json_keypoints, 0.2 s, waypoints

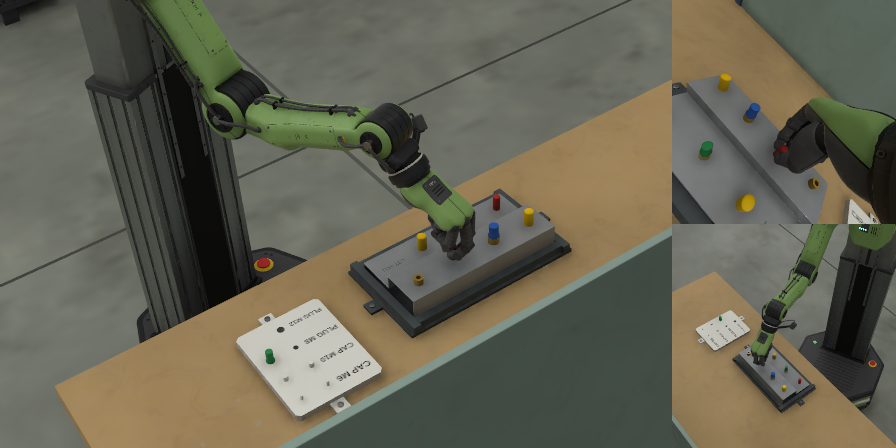R 645 -204 75, 1 0 -100, 99 -13 1, 1, tips 16 38 124, 24 55 125, 6 53 124, -11 43 55. Base. Camera 1246 -1347 1271, -44 61 -66, 85 52 -8
{"arm": {"points": [644.1, -204.1, 194.7, 634.7, -202.5, 74.6, 655.6, -205.4, 74.8], "thumb": [15.9, 38.3, 123.6], "index": [23.7, 55.4, 125.1], "middle": [5.7, 53.4, 124.0], "ring": [-10.7, 42.8, 55.4]}, "base": [0.0, 0.0, 0.000]}

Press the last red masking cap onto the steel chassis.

{"arm": {"points": [644.7, -203.0, 193.1, 634.7, -201.4, 73.1, 654.5, -204.0, 73.1], "thumb": [17.2, 53.2, 118.0], "index": [22.2, 46.5, 122.1], "middle": [5.5, 47.5, 121.4], "ring": [-10.8, 42.8, 55.4]}}
